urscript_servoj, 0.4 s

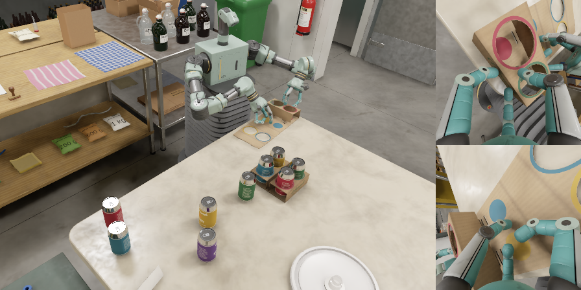R joints 79 32 -74 126 -162 102 31, 524 -40 934, 61 31 -73, -65 -33 -68, 10, tips 0 -1 147, 16 10 108, -17 9 108. L joints 70 41 -46 111 -122 109 -47, 488 120 975, 14 -55 -82, 20 -80 57, 40, tips 0 27 146, 25 -14 147, -25 -14 146. Torso joints 275. Base. Camera 1589 -1230 2012, -61 48 -63, 59 81 5
servoj([1.3718, 0.5547, -1.2916, 2.1984, -2.8345, 1.7731, 0.5432]) # right
rq_move(237) # right
set_thumb([0.000, -0.001, 0.147]) # right
set_index([0.016, 0.010, 0.108]) # right
set_middle([-0.017, 0.009, 0.108]) # right
servoj([1.2172, 0.7205, -0.7980, 1.9341, -2.1290, 1.9002, -0.8152]) # left
rq_move(183) # left
set_thumb([0.000, 0.027, 0.146]) # left
set_index([0.025, -0.014, 0.147]) # left
set_middle([-0.025, -0.014, 0.146]) # left
set_torso([0.275])
set_base([0.000, 0.000, 0.0000])

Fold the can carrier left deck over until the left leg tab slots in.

servoj([1.3551, 0.5514, -1.3065, 2.1813, -2.8241, 1.7719, 0.5368]) # right
rq_move(219) # right
set_thumb([0.000, 0.016, 0.137]) # right
set_index([0.017, 0.010, 0.109]) # right
set_middle([-0.017, 0.010, 0.108]) # right
servoj([1.2034, 0.7216, -0.8011, 1.9339, -2.1314, 1.8908, -0.8182]) # left
rq_move(186) # left
set_thumb([0.000, 0.025, 0.146]) # left
set_middle([-0.024, -0.014, 0.146]) # left
set_base([0.000, 0.000, -0.0001])
